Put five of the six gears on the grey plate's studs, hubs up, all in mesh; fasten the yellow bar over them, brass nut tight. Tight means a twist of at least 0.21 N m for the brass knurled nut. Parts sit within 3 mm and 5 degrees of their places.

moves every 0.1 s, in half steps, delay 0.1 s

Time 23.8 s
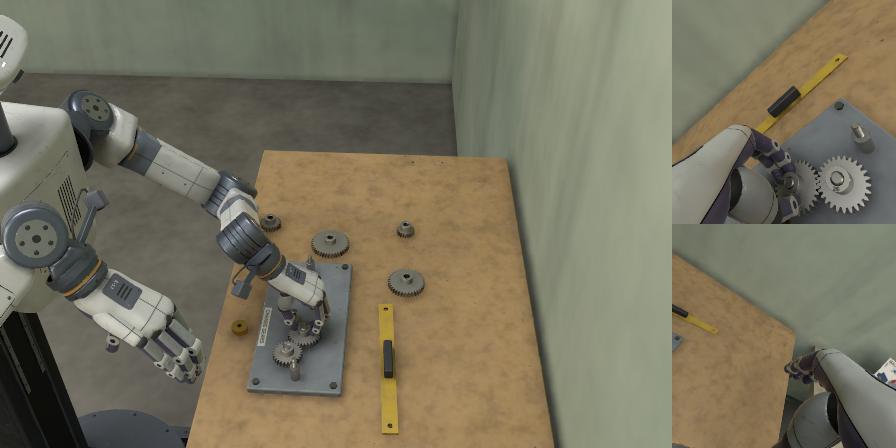C540 R439689406500600500597500477096t515488623i521606624m504606625r487607622l472604602e364685362 L481767489500600500401500513019t515472624i524435626m506439624r490457556l478458551e438751567

Lt500503500i500495500l500501503
Lt500501500i501496499r500502507l501502506
L500498502t500503500i500494499m500495500r500500504l500501504
L507478509i501494499m500496500r500500503
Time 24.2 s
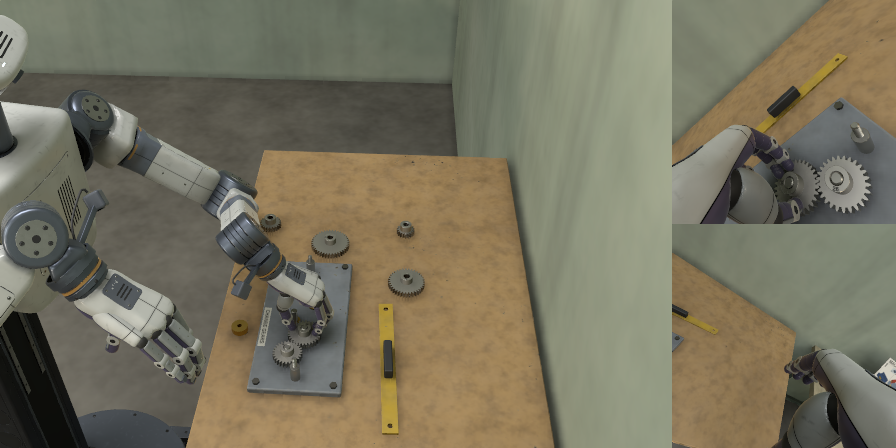C540 R439689406500600500597500477096t515488623i521606624m504606625r487607622l472604602e364685362 L481767489500600500401500513030t515476624i523430626m506432625r490459560l478460554e438752567

L517458524i500498500r500500502l500500502
L535458550500498500500r500500502
L548474574i500502501r500500502
L558488589500498500500r500500502l500500501
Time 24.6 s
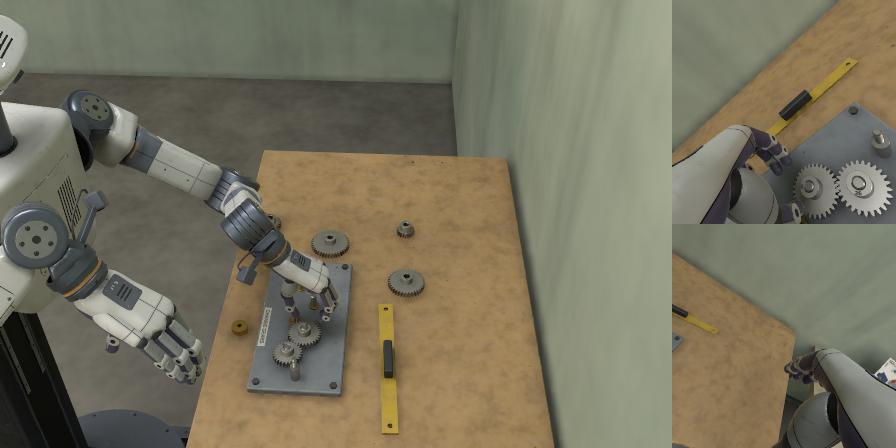C540 R439689406500600500597500477096t515488623i521606624m504606625r487607622l472604602e364685362 L484761494500600500401500512036t515478624i524426625m506428625r490459564l478460558e440749570

L560496593500498500500i500501500l500500501e491478572
L563498595r500501501
L560498593500498500500
L560498593
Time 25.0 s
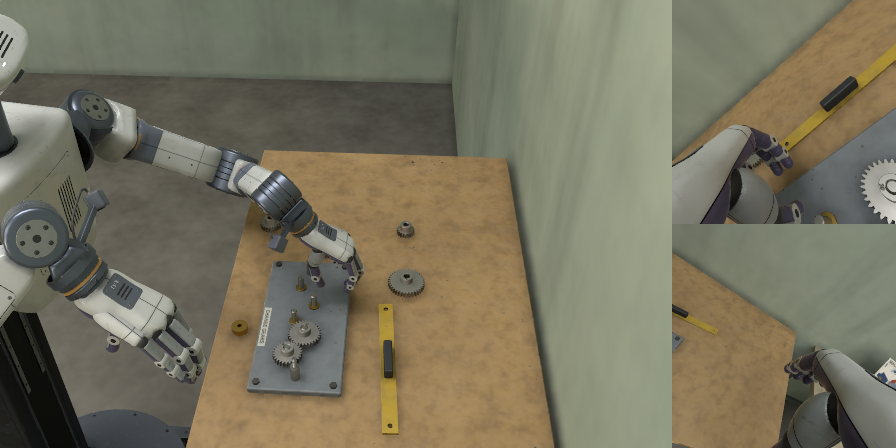C540 R439689406500600500597500477096t515488623i521606624m504606625r487607622l472604602e364685362 L496760512500600500401500511036t515479624i524428625m506428625r490459566l478460559e438745584

L560498591
L560498591500498498500
L560500591
L560498593500498500500
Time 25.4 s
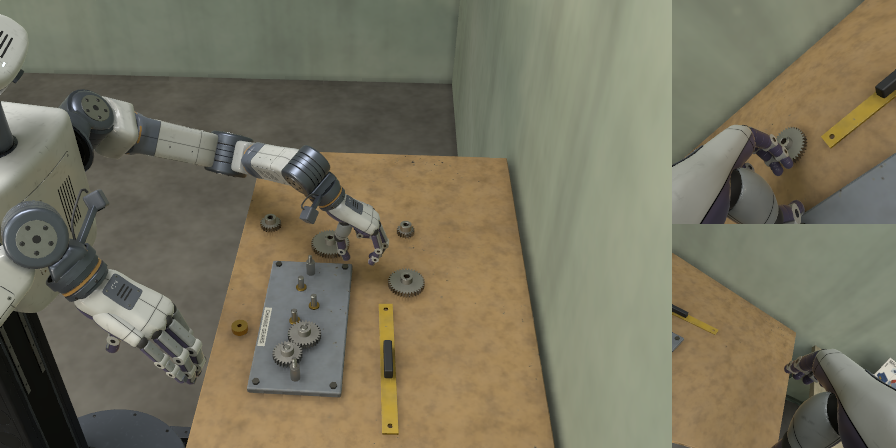C540 R439689406500600500597500477096t515488623i521606624m504606625r487607622l472604602e364685362 L509759531500600500401500510036t515479624i524428625m506428625r490460566l478460559e435741594

L560498593500498500500l501501501
L562498593
L562500593500496498500e501474522
L558502589
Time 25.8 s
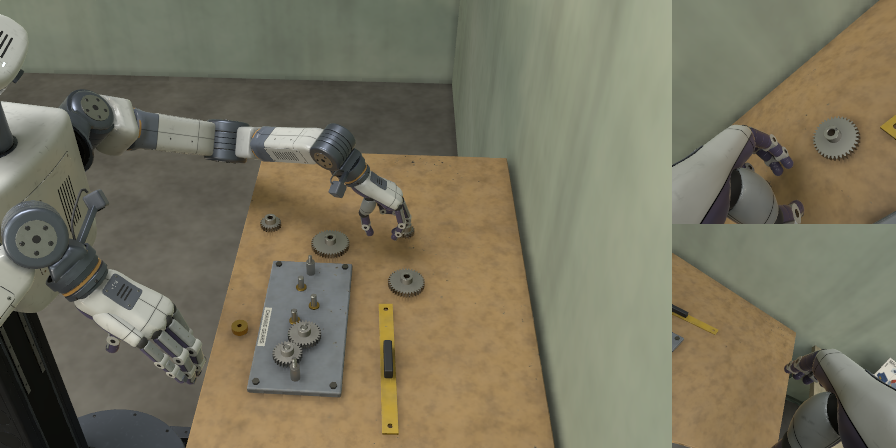C540 R439689406500600500597500477096t515488623i521606624m504606625r487607622l472604602e364685362 L521759550499600500400499509036t515479624i524428625m506428625r490460566l479461560e434736600

L553506582
L540514563
L528520543
L513518521
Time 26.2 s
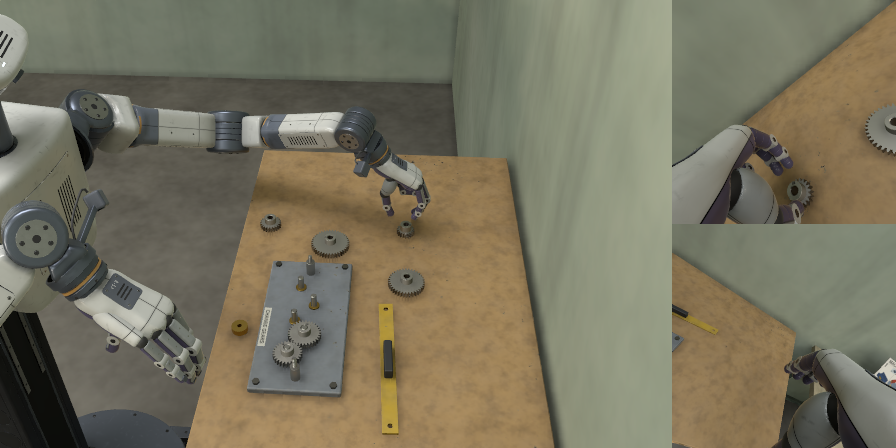C540 R439689406500600500597500477096t515488623i521606624m504606625r487607622l472604602e364685362 L532760566500600499400500508036t515479624i524428625m506428625r490460566l479461560e435732602

hold
hold
hold
L500520500
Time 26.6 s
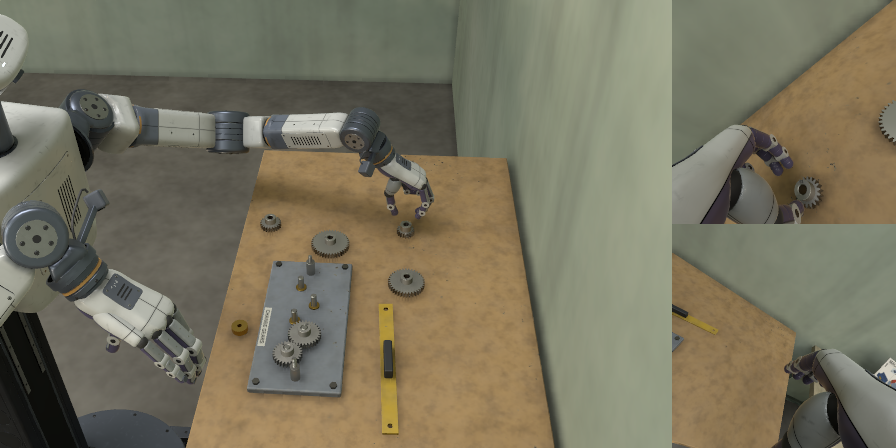C540 R439689406500600500597500477096t515488623i521606624m504606625r487607622l472604602e364685362 L534762569500600500400500508036t515479624i524428625m506428625r490460566l479461560e435733602

L500538500
L500546500
L500538500
L500524500
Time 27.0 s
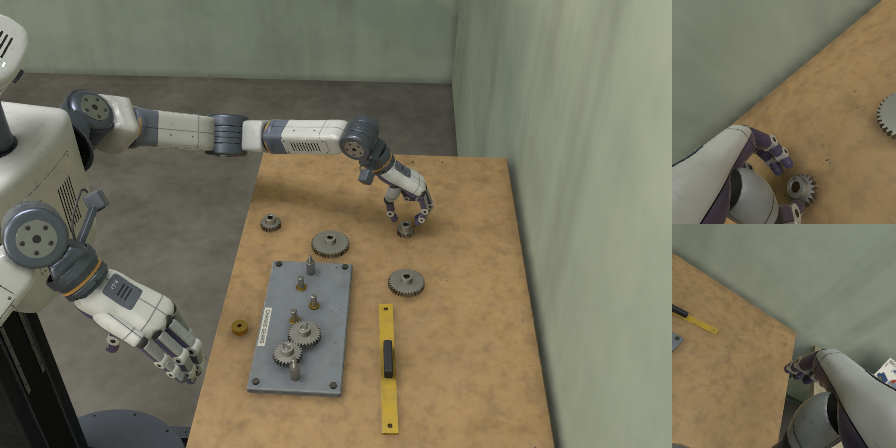C540 R439689406500600500597500477096t515488623i521606624m504606625r487607622l472604602e364685362 L534768569500600500400500508036t515479624i524428625m506428625r490460566l479461560e434735602

hold
hold
Lt500495500i500504500m500505500
hold
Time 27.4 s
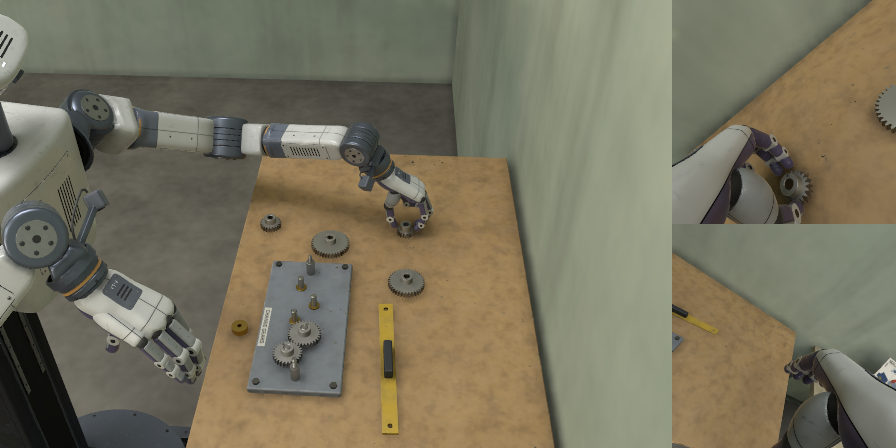C540 R439689406500600500597500477096t515488623i521606624m504606625r487607622l472604602e364685362 L534771569500600500400500508036t515479624i524428625m506428625r490460566l479461560e434736601

Li500504500m500505500
Lt500496500i500504500m500505500
Lt500497500i500504500m500505500
Lt500497500i500504500m500505500
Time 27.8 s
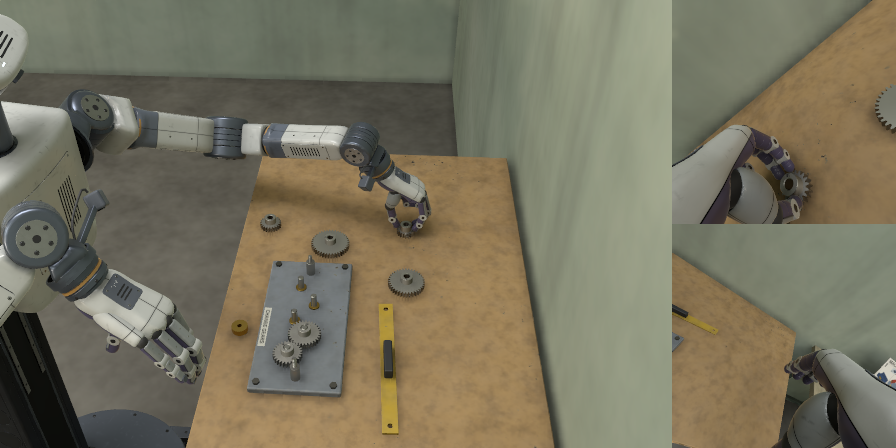C540 R439689406500600500597500477096t515488623i521606624m504606625r487607622l472604602e364685362 L534771569500600500400500508024t515473624i524433625m506435625r490460566l479461560e434736601

Lt500496500i500504500m500505500
Lt500501500i500504500m500505500
L500502500t500498500i500501500m500501500
Lt501492498i499502499m500503498r500500499l500499498
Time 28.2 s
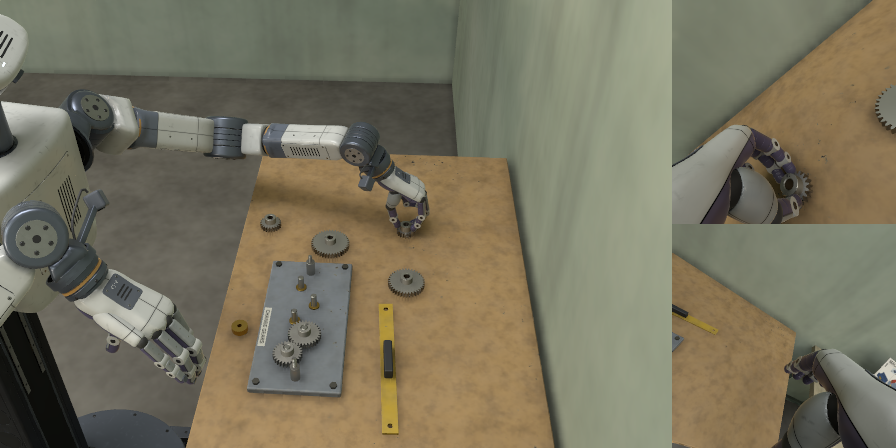C540 R439689406500600500597500477096t515488623i521606624m504606625r487607622l472604602e364685362 L534771569500600500400500508020t515473625i524437625m506439626r490460566l479461560e434736601

Lt501484496i499504498m500505497r500500497l500500497
Lt501483495i499506498m500506497l501500497
Li499508498m500508497r500500497l501500497
Lr500500497
Ll500500498
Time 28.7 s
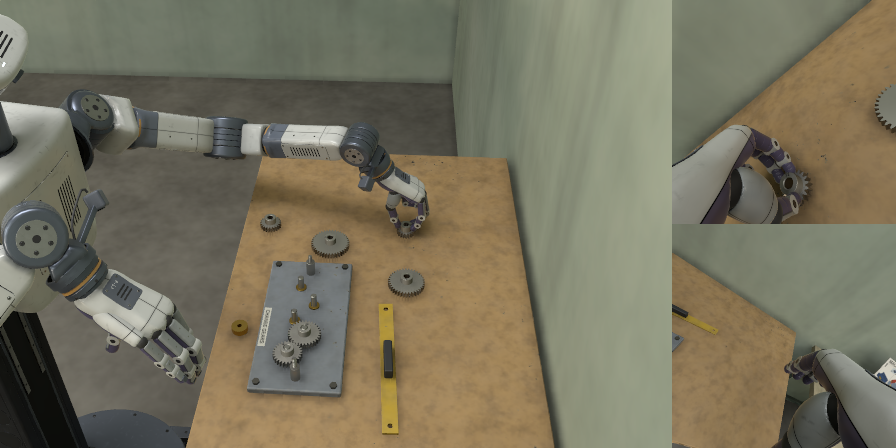C540 R439689406500600500597500477096t515488623i521606624m504606625r487607622l472604602e364685362 L534771569500600500400500508017t516470624i524437625m506439625r490460563l479461557e434736601

Lr500500497l500500498
hold
Li499507498r500499497l500499498
L491496489500498500500
L474490469500496500500
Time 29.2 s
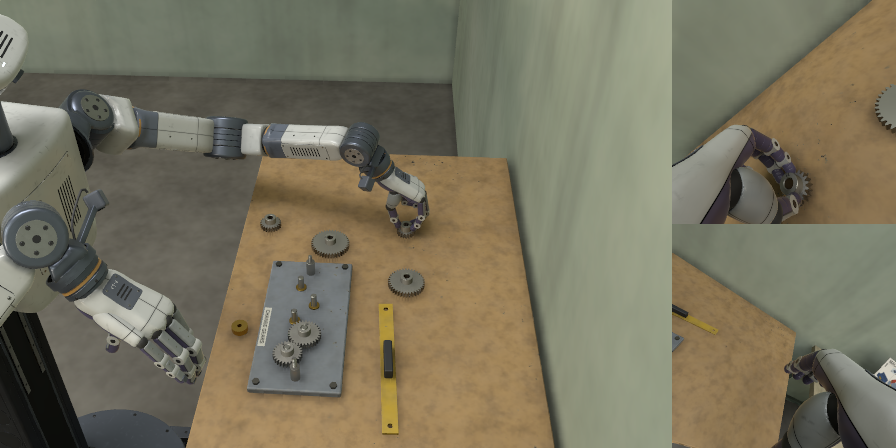C540 R439689406500600500597500477096t515488623i521606624m504606625r487607622l472604602e364685362 L534771569500600500400500508017t516470624i524437625m507439625r490460559l479461554e434736601

L457484445500492500500r499499498l500499498
L440478427500490500500
L431474416500488502500
L426472413500488502500r500498499l500499499
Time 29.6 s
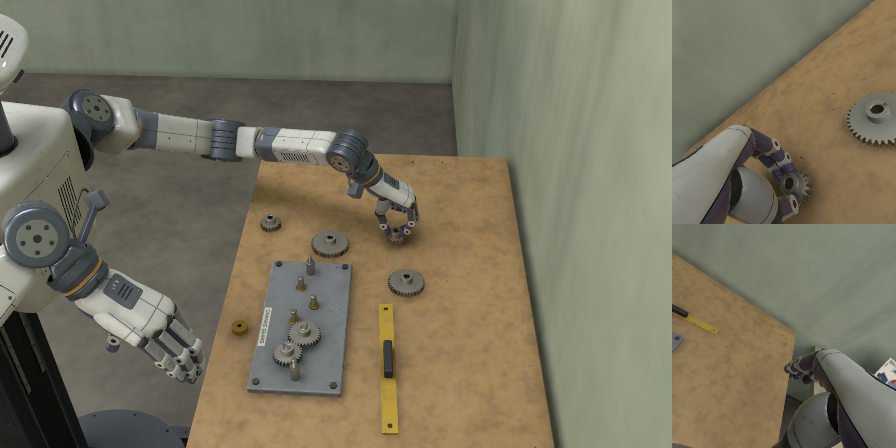C540 R439689406500600500597500477096t515488623i521606624m504606625r487607622l472604602e364685362 L526769559501600500400501503017t516470624i524437625m507439625r490459557l478459552e432738602

L426472411500488502500
L426474411500488500500e511514472
L428474411500488500500e517512463
L426474411500488502500
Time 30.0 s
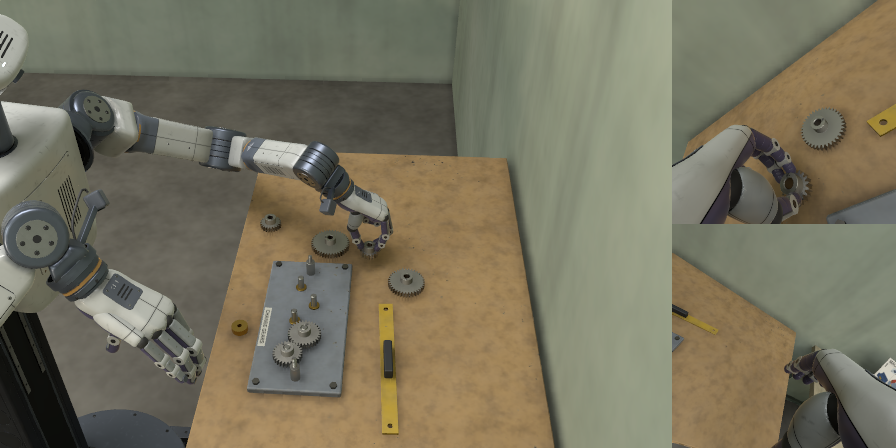C540 R439689406500600500597500477096t515488623i521606624m504606625r487607622l472604602e364685362 L511763541501600500400501494017t516470624i524437625m507439625r490457556l478458551e432742598

L426474409500488502500
L426472409500488502500
L426472409500488502500
L428472411500488502500e530504421
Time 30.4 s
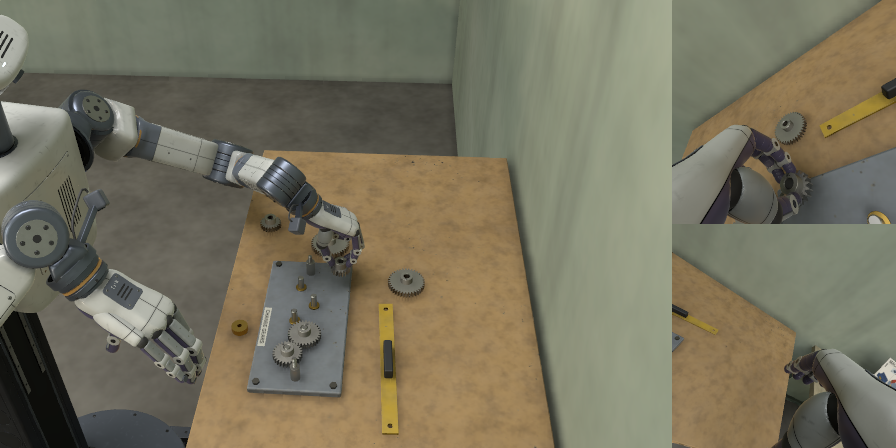C540 R439689406500600500597500477096t515488623i521606624m504606625r487607622l472604602e364685362 L496758523501600500401500485017t516470624i524437625m507439625r490457556l478458551e436745587

L430476410500490500500e552456449
L433486416500490500500e572402477
L443502433502490502500e569390485
L462522459e540428485
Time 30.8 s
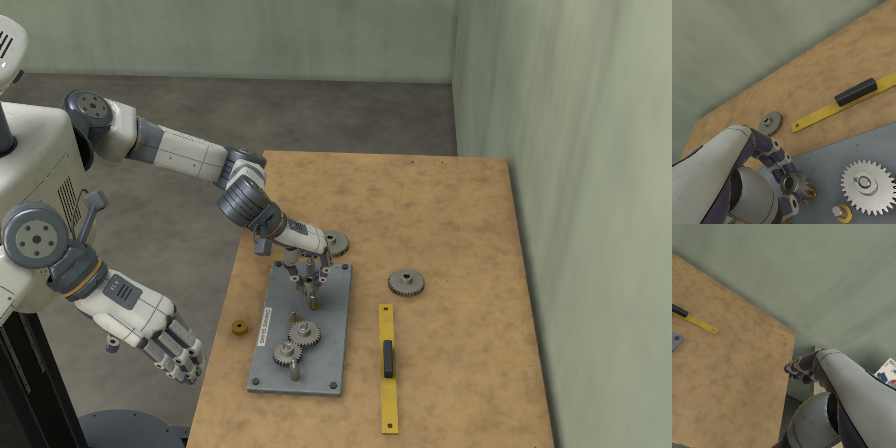C540 R439689406500600500597500477096t515488623i521606624m504606625r487607622l472604602e364685362 L481754505501600499402501478017t516470624i524437625m507439625r490457556l478458551e446738576

L479532477e515472492
L493522493498498502500e504492498
hold
hold
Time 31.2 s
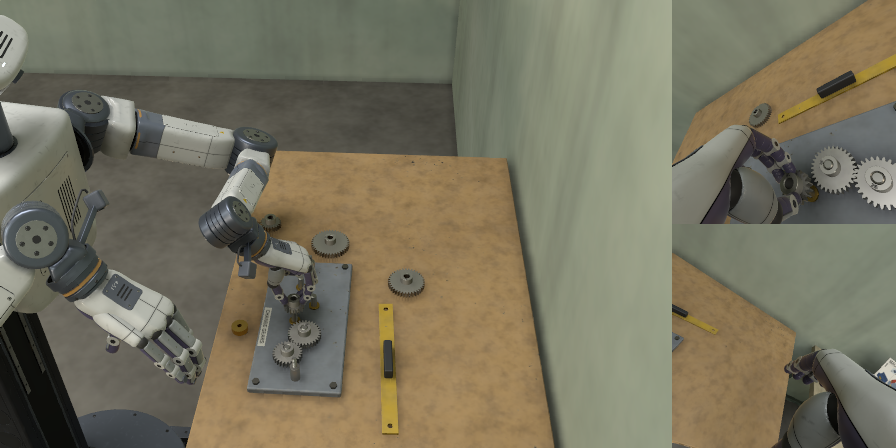C540 R439689406500600500597500477096t515488623i521606624m504606625r487607622l472604602e364685362 L475759499500600500403500475017t516470624i524437625m507439625r490457556l478458551e451729574

hold
L500500498500494500500
L500502500500488500500e505492493
L500504500500486500500e509482491
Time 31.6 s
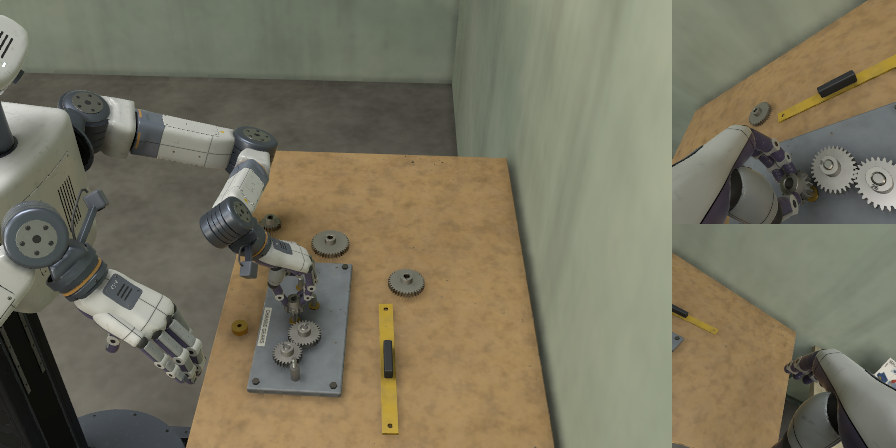C540 R439689406500600500597500477096t515488623i521606624m504606625r487607622l472604602e364685362 L475759499500600500404500473017t516470624i524437625m507439625r490457556l478458551e451729574

L500502500500486500500e511478491
L498506500500490500500e507484493
L498510500502494500500e506486497
L498516500e504490499
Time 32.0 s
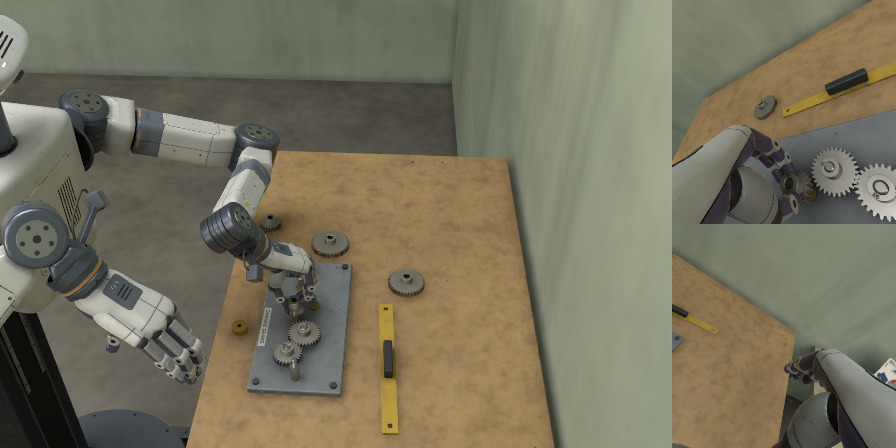C540 R439689406500600500597500477096t515488623i521606624m504606625r487607622l472604602e364685362 L475760499500600500407500464017t516470624i524437625m507439625r490457556l478458551e453725572

L500518500500498500500e502492502
L500520500e502492504
L500520500e502492504
L500522500e502492502
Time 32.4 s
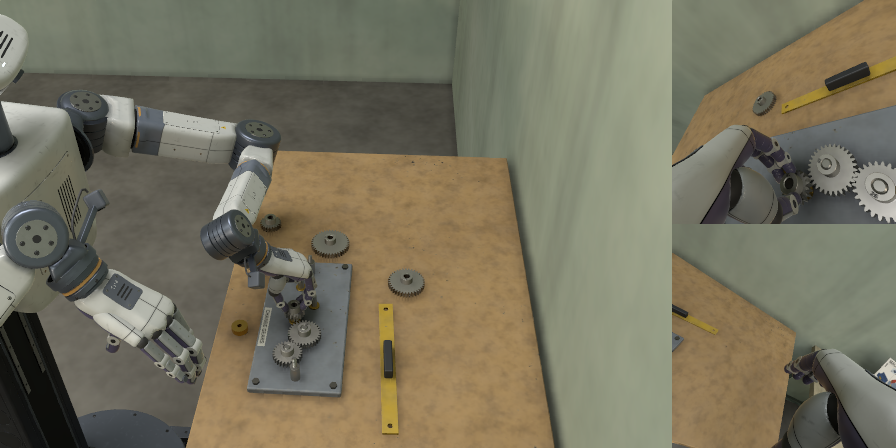C540 R439689406500600500597500477096t515488623i521606624m504606625r487607622l472604602e364685362 L475763499500600500407500463017t516470624i524437625m507439625r490457556l478458551e453723573

L500520500e502492502
L500512500e502492500
Le500498500
hold
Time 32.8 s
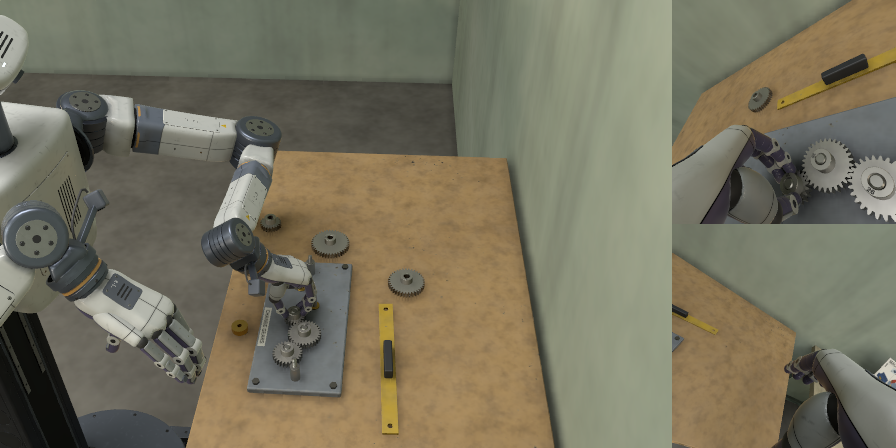C540 R439689406500600500597500477096t515488623i521606624m504606625r487607622l472604602e364685362 L475767499500600500407500463017t515470624i524437625m507439625r490457556l478458551e454722573

hold
hold
L500502500t500492498i499504499m499504498
Lt500499500i500500501m500501500
Lt500502500i500498500m500498500
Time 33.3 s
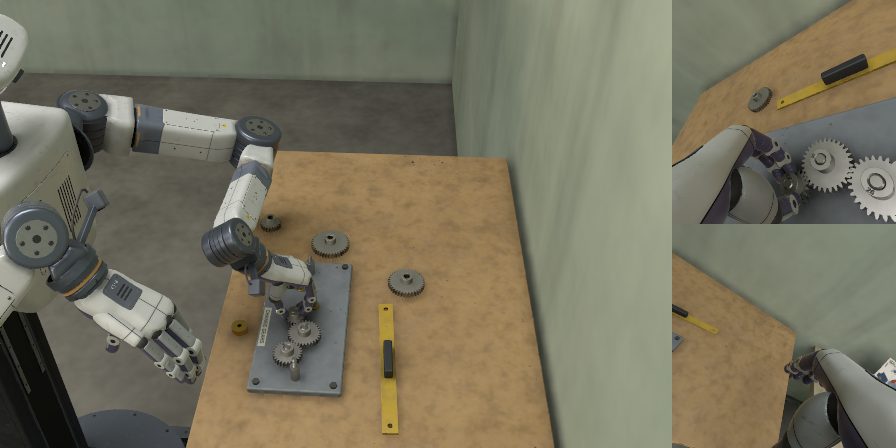C540 R439689406500600500597500477096t515488623i521606624m504606625r487607622l472604602e364685362 L475767499500600500407500463017t515470624i524437625m507439625r490457556l478458551e453722573

Lt500504500i500496500m501496500
Lt500504500i500496500m500496500
Li500497500m500497500
Lt500501500m500496500r500501502l500501501
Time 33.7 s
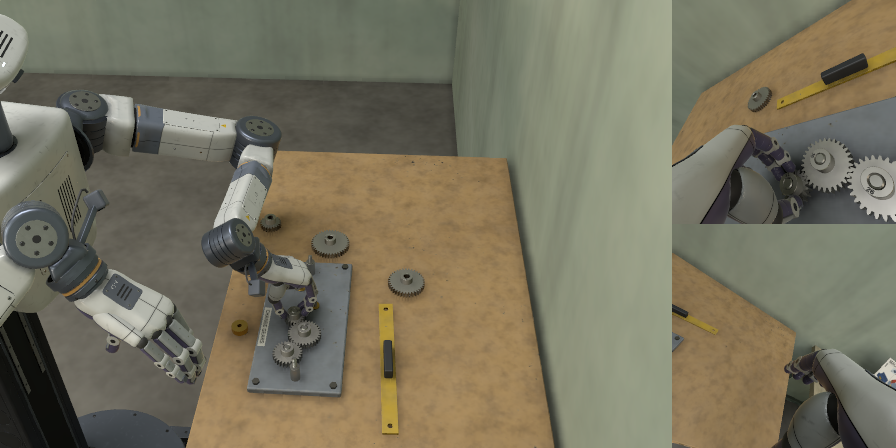C540 R439689406500600500597500477096t515488623i521606624m504606625r487607622l472604602e364685362 L475767499500600500407500463024t515474624i524433626m507436625r490457556l478458551e453722573

hold
L502484500t500503500i500496500m500494500r500502506l501502505e506480501
L504458499r500501504l501501504e515450504
L517438508500508500500t500503500l501502504e516420516
